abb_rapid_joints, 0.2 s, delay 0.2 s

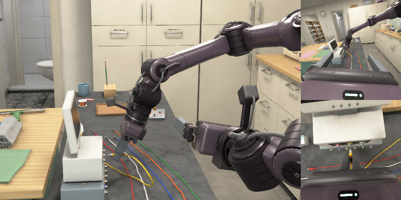R joints 58 70 -74 87 -49 -17 102, 568 -429 118, 43 -3 -90, -7 -100 0, 9. L joints 31 65 -38 116 -33 39 -136, 438 62 367, 3 -99 -10, -98 -1 -21, 110. Torso joints 832. Camera 682 825 641, -16 -95 -27, -99 17 0
T_ROB_R: MoveAbsJ [57.9,69.9,-74.2,86.8,-49.1,-16.8,102.1], vmax, fine, tool0;
T_ROB_R: g_MoveTo 9.4;
T_ROB_L: MoveAbsJ [30.7,64.7,-37.7,116.5,-33.3,39.5,-136.1], vmax, fine, tool0;
T_ROB_L: g_MoveTo 110.0;
Set_torso [831.9];

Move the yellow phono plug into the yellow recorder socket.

T_ROB_R: MoveAbsJ [52.6,68.9,-75.9,87.1,-42.4,-18.5,101.6], vmax, fine, tool0;
T_ROB_R: g_MoveTo 0.5;
T_ROB_L: MoveAbsJ [31.1,64.3,-37.9,115.9,-33.7,39.6,-136.3], vmax, fine, tool0;
